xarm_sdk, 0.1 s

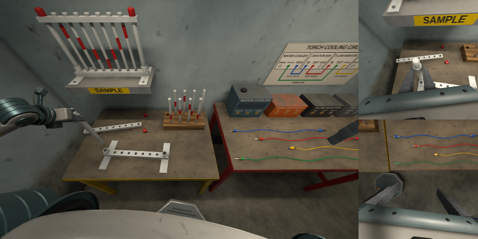R 410 -536 481, 0 0 -100, 0 -100 0, 128. L 442 573 368, 56 21 -80, 35 -94 0, 24. Base. Camera 129 12 829, 64 10 -76, 15 -99 0
right.set_servo_cartesian([410.4, -536.1, 481.4, -180.0, 0.1, 0.0])
right.set_gripper_position(850)
left.set_servo_cartesian([441.6, 572.9, 368.1, 179.8, -36.7, 20.6])
left.set_gripper_position(160)
base.move(0.0, 0.0, 0.0)

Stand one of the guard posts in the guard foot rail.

right.set_servo_cartesian([410.3, -536.3, 481.4, -180.0, 0.1, 0.0])
left.set_servo_cartesian([420.2, 570.9, 351.6, 180.3, -37.2, 9.0])
left.set_gripper_position(6)
base.move(-0.1, 0.2, 0.0)
